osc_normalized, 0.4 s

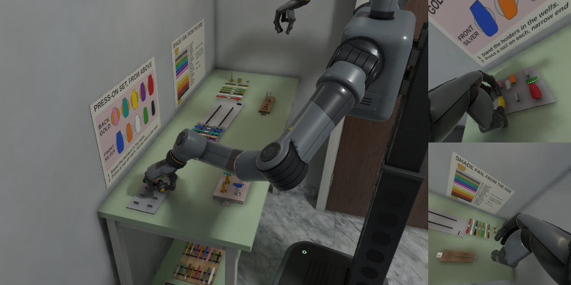R 437 -423 353, -1 0 -100, 97 -25 0, 22, tips 17 28 124, 25 66 125, 6 66 124, -13 40 66. L 567 366 16, 0 0 -100, -90 -44 0, 11, tips 17 -27 108, 26 -65 109, 6 -44 74, -13 -40 66. Base. Camera -5 1107 790, 38 -75 -54, -89 -45 0

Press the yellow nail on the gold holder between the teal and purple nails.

[0.000, 0.000, 0.000, 0.000, 0.000, 0.000, 0.54, 0.000, 0.000, 0.000, 0.000, 0.000, 0.000, 0.000, 0.000, 0.000, 0.000, 0.000, 0.000, 0.000, 0.000, 0.000, 0.000, 0.000, 0.000, 0.81, -0.001, -0.008, -0.005, -0.002, 0.008, -0.006, 0.000, 0.000, -0.013, 0.000, 0.000, -0.006, 0.000, 0.000, 0.000]
